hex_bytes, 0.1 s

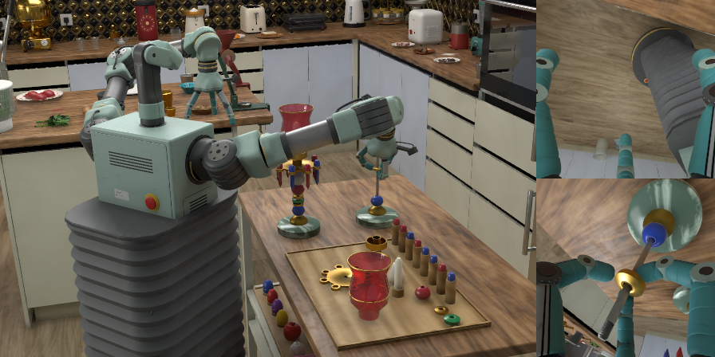R 299 725 2012, -4 90 44, -78 24 -57, 26, tips 0 -21 131, 18 11 131, -18 11 131. L -201 585 2174, 0 100 0, 83 0 -55, 142, tips 0 82 147, 71 -41 147, -71 -41 147. Base. Camera 883, -1 34 94, 100 4 0

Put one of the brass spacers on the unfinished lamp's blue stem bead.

82F82B86E80A7E0820D488008008008008008007F97EE805800800800800800800000800800800800800800800800800800800800
